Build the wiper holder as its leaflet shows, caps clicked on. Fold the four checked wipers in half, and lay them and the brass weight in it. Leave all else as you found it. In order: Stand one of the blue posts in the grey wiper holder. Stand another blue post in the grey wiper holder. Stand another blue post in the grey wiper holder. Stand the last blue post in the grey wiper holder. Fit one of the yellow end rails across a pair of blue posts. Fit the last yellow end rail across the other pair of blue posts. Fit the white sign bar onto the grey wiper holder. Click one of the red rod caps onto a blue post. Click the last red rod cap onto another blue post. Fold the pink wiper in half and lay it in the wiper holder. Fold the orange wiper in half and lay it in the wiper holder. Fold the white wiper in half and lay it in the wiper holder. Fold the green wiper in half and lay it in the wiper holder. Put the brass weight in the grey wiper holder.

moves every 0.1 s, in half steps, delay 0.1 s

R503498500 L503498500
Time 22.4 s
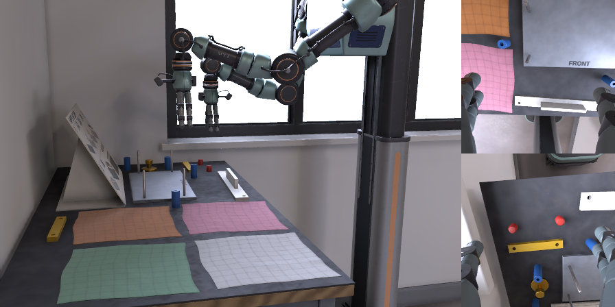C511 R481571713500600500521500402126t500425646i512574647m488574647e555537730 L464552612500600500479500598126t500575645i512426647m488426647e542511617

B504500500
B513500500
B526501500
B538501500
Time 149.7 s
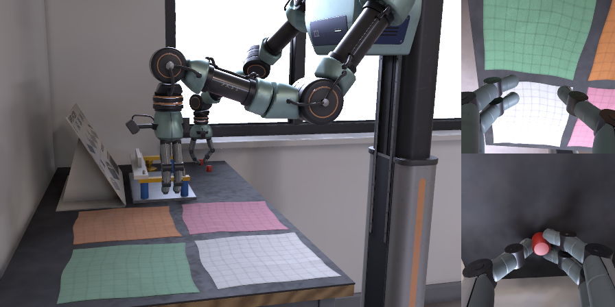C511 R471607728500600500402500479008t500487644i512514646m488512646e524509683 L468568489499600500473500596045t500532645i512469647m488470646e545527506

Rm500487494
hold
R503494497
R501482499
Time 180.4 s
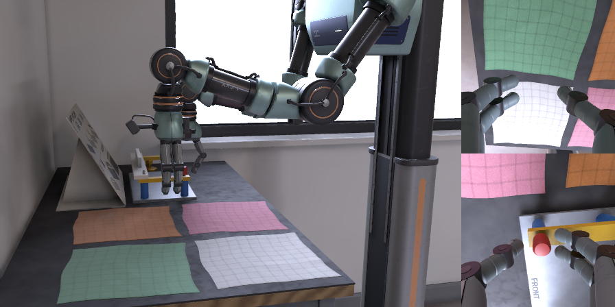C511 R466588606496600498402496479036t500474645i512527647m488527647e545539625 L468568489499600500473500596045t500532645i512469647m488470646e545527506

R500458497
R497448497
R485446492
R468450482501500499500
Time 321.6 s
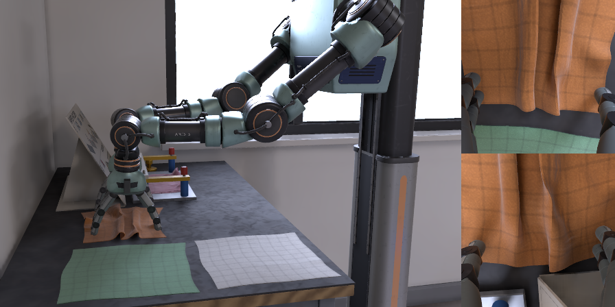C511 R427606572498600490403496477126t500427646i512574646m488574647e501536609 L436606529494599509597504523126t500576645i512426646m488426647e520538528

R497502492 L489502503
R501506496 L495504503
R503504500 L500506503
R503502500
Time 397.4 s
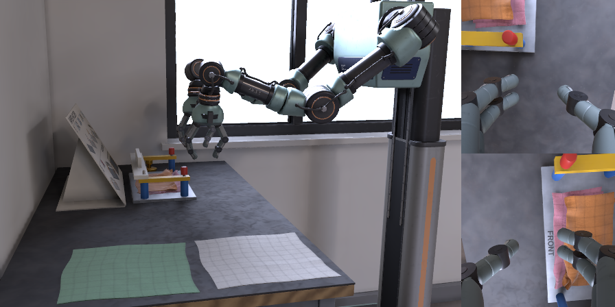C511 R473573634499598482403495478045t500469645i512530647m488531647e547536668 L482573589491598515597505522045t500532646i512469647m488470647e564536587

B491571501
B491574500
B491576501
B491578501
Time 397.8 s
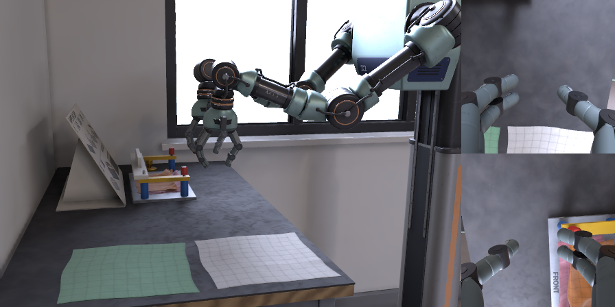C511 R482573606499598483403495478045t500469645i512530647m488531647e556536640 L492573561491598515597505522045t500532646i512469647m488470647e574536560

B490577501
B491574500
B491573501
B491572501
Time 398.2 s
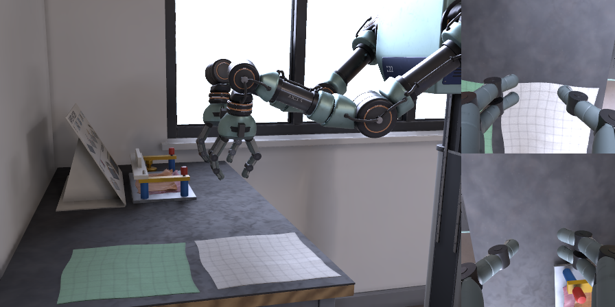C511 R493573575499599483403495477045t500469645i512530647m488531647e567536610 L502573530491598516597505523045t500532646i512469647m488470647e584536530

B491567501
B492564500
B493561500
B494557500
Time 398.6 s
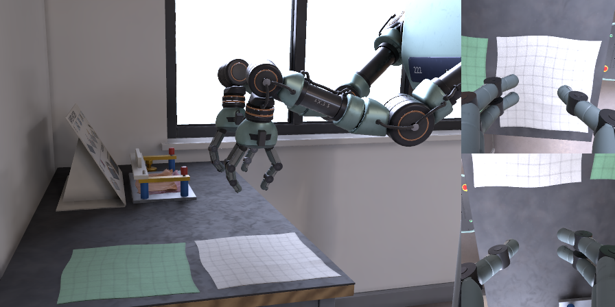C511 R502573548499598483403495477045t500469645i512530647m488531647e576536583 L512573503491598516597505523045t500532646i512469647m488470647e594536503

B494551501
B495543501
B495536501
B496530500
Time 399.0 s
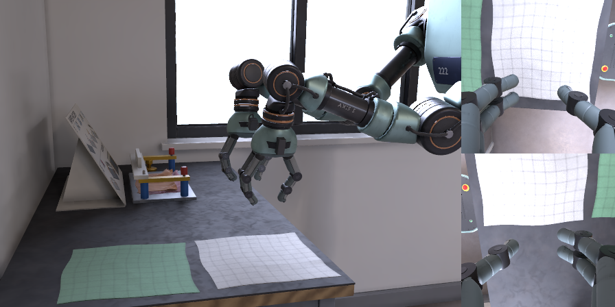C511 R509573527499599483403495477045t500469645i512530647m488531647e583536563 L519573482491598516597505523045t500532646i512469647m488470647e601536482

B497523500
B499516500
B499508500
hold
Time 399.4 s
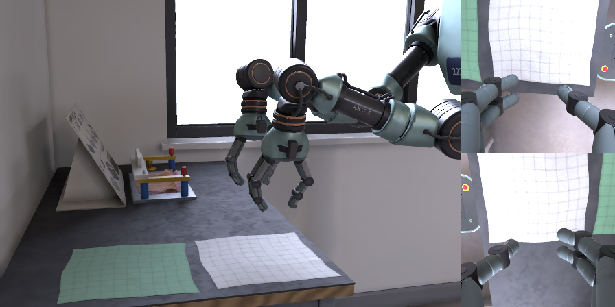C511 R512573517499598483403495477045t500469645i512530647m488531647e586536553 L522573473491598516597505523045t500532646i512469647m488470647e604536472

hold
hold
hold
hold
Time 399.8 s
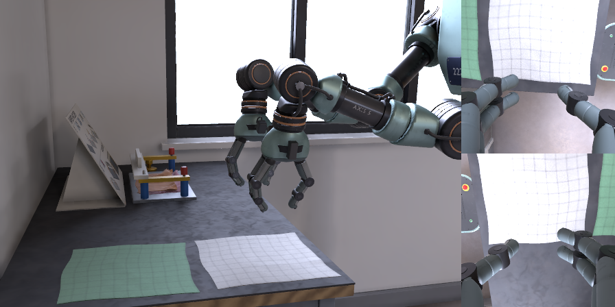C511 R512573518499598482403495477045t500469645i512530647m488531647e586536553 L522573473491598515597505523045t500532646i512469647m488470647e604536472

hold
hold
hold
hold
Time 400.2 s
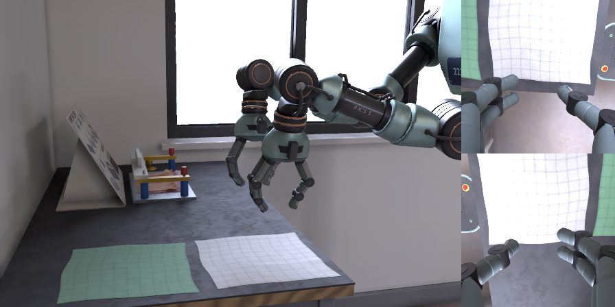C511 R512573517499598483403495477045t500469645i512530647m488531647e586536552 L522573472491598515597505523045t500532646i512469647m488470647e604536472

R503506503 L503506503
R502516504503500500500 L503518503499500499500
R500530506 L502530504497500497500
R499536507506500500500 L499536504496500499500
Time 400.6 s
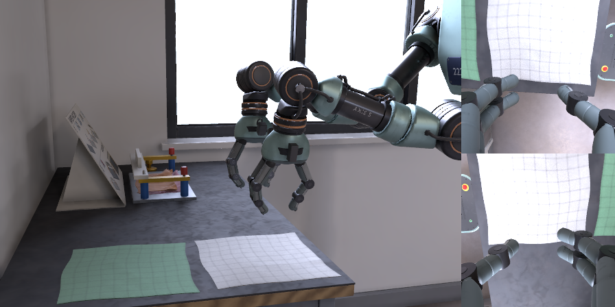C511 R512575518499599483403495477045t500469645i512530647m488531647e587536553 L523575473492599515597505523045t500532646i512469647m488470647e604537472

R498544509506500500500 L499542507496500499500
R498546509506500500500 L501546508494500498500
R499546510506500500500 L500546506494500498500
R501548508 L500548506494500498500
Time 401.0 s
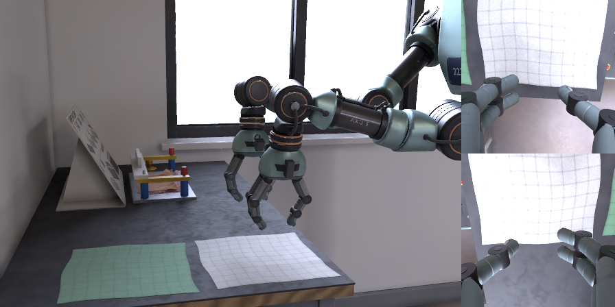C511 R511583519500599487403496477045t500469645i512530647m488531647e587536553 L522583474494599512597504523045t500532646i512469647m488470647e605537473

R500546506504500501500 L500548506496500499500
R500548506506500500500 L500548506496500499500
R500546503507500501500 L502548504496500499500
R502546504 L502546504494500498500
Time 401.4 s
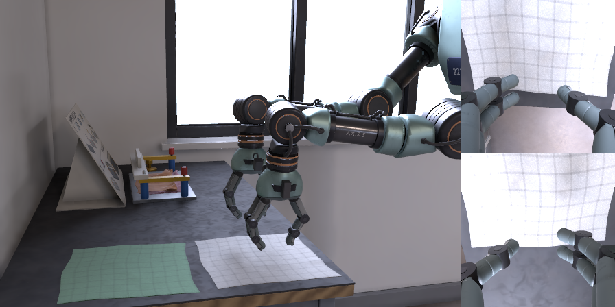C511 R511594521500600490403498477045t500469645i512530647m488531647e586536554 L522594475495600508597503523045t500532646i512469647m488470647e604536474

R504546501504502501500 L503544503493498499500
R503542503504502501500 L501538501
R503532500504500501500 L503532500497500500500
R503520500 L503522500
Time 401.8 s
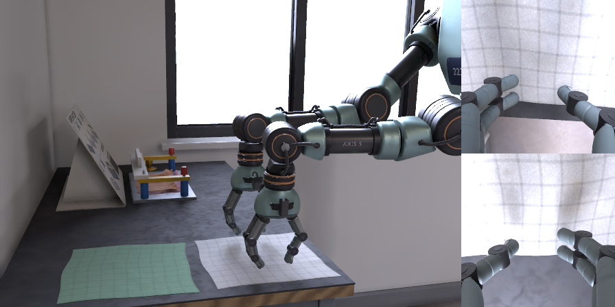C511 R511604521500600494403498477045t500469645i512530647m488531647e585535554 L521603475497600505597502523045t500532646i512469647m488470647e603535474

R503510500501500501500 L503510500
hold
L503498500499500501500
hold
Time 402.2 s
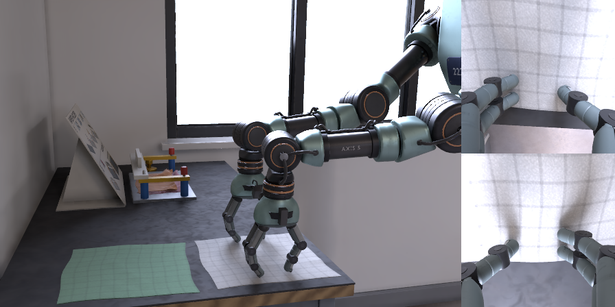C511 R511607521499600496403498477045t500469645i512530647m488531647e584534554 L521607475497600504597502523045t500532646i512469647m488470647e602534473

L504498501
hold
hold
hold
